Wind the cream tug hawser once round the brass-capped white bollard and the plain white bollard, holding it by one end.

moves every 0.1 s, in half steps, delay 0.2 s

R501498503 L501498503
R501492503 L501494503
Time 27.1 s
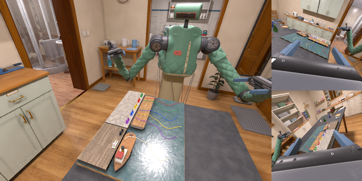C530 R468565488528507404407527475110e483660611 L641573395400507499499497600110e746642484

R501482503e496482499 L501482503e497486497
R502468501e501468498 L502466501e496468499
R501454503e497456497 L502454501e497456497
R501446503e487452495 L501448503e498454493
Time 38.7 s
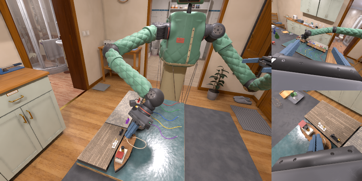C530 R492617348444571456438500579002e459552477 L641545395400507499499497600110e747614485

R413510514498492499500e473498532
R414510501497490501500e481498523
R416510489499488502500e491504513
R423508472499488502500e503506499
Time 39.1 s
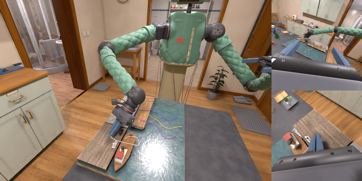C530 R472619351447570453434500575002e449551488 L641545395400507499499497600110e747614485

R426504459497486501500e511506489
R439500447497484501500e520506476
R450498436497482501500e531508463
R469496426497480503500e544510448
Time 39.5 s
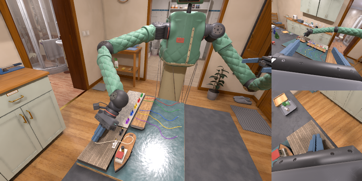C530 R455622343451570447427500568002e446550491 L641545395400507499499496600110e747614485

R490494421497478503500
R519494424497476501500
R544492436498476499500
R565492454498476499500
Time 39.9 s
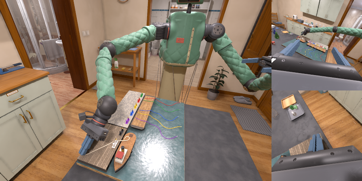C530 R449622326459568440417500556002e452550483 L641545395400507499499496600110e747614485

R575492477499476502500 L501496503
R577490502499478502500e514502486
R571486523500482500500e498494499
R560484538501486498500e489498513 L499498504
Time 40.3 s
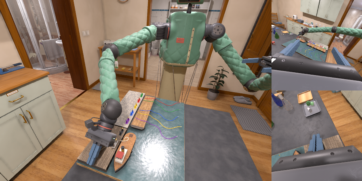C530 R463621318470568433408499540002e458551477 L641545395400507499499497600110e747614485

R550484547503488497500e485500518
R539488554503492499500e481498521
R533494558503494499500
R531496559 L502496501
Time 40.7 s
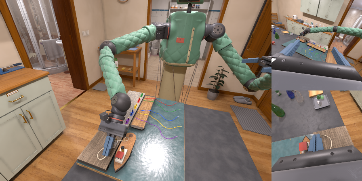C530 R475618325477568431405500531002e453549482 L641545395400507499499497600110e747614485

R530496556503498499500
R529500554 L501498503
R529500554503500499500
R524498554e490500515
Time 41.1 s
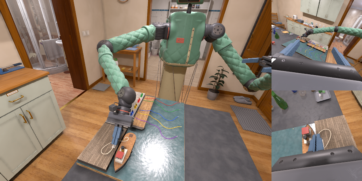C530 R482618337479569431404500528002e446548490 L641545395400507499499497600110e747614485

R512496552503500499500e487494518
R491498546503502499500
R470500538501504498500
R459498529500506500500
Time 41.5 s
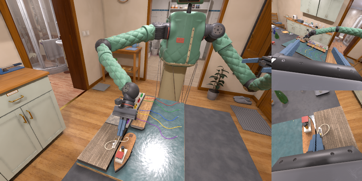C530 R486618350480571432404500529002e441547497 L641545395400507499499497600110e747614485

R455500523500506500500
R457510522500506500500
R460518527500506500500
R462516532500506500500e492500514
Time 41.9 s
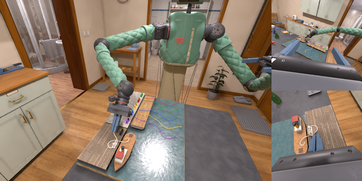C530 R476619356477571433405500533002e437547504 L641545395400507499499497600110e747614485

R466508534500506500500e492498514
R467502535502506501500
R471504536502506501500
R474502533500506500500
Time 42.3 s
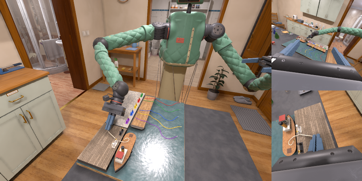C530 R468623363474571435407500537002e434547510 L641545395400507499499497600110e747614485

R480500531500504500500
R485498527
R487498523500502500500
R495498513500502500500
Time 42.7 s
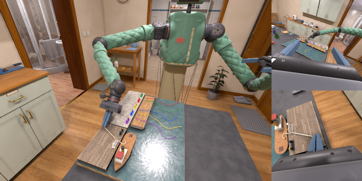C530 R462624369472571436408500540002e431547516 L641545395400507499499497600110e747614485

hold
hold
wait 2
R504494501
R506494502
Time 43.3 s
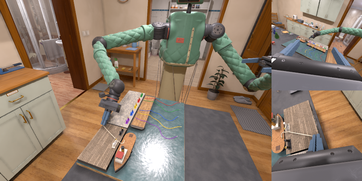C530 R461624371471572436409500541002e429547519 L641545395400507499499497600110e747614485

hold
hold
hold
R502496501500500500531
hold
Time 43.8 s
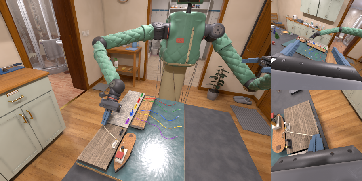C530 R461624371471571436409500541002e429547518 L641545395400507499499497600110e747614485

hold
hold
R503488503
R504472506
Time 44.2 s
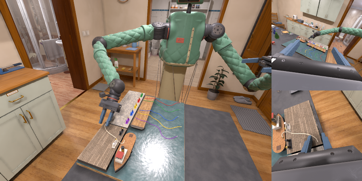C530 R461624371471572436409500541033e429547518 L641545395400507499499497600110e747614485

R506454513500500500512
R509440521e494476504
R514430531500500500531
R522430538
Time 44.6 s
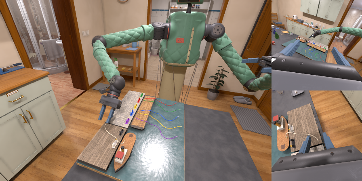C530 R462617373471572436409500541045e428545520 L641545395400507499499497600110e747614485

R523432547500500500532
R525440552
R524450550500500500517
R521462540
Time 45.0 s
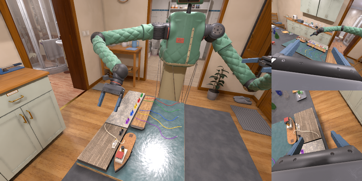C530 R466603382472571436409500541098e425539527 L641545395400507499499497600110e747614485

R515474527e499492502
R508488512e504496491
Re502496488
hold
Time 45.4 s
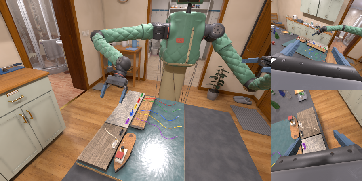C530 R470596389472571436409500541110e423536533 L641545395400507499499497600110e746614485

hold
hold
hold
hold
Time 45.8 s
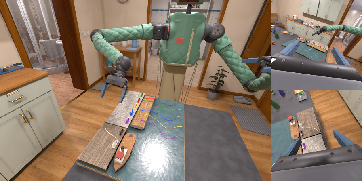C530 R470596389471571436409500541110e423535533 L641545395400507499499497600110e746615484

hold
hold
hold
hold
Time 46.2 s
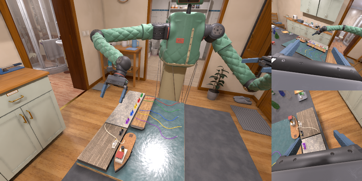C530 R470596389472571436409500541110e423535533 L641545395400507499499497600110e746615484

hold
hold
hold
hold
